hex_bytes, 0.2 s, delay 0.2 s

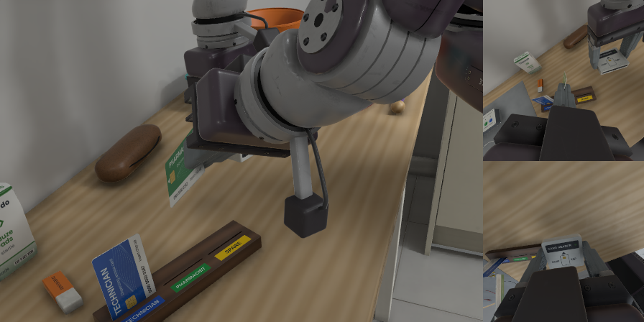R -26 285 545, 6 100 -6, 69 1 73, 70. L -59 222 396, -56 61 56, 83 39 40, 0. Camera 392, -4 51 86, 100 8 0

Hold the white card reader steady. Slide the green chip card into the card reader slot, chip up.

8047AD7B981A7D78E55EC81791C78182F993A69FFF
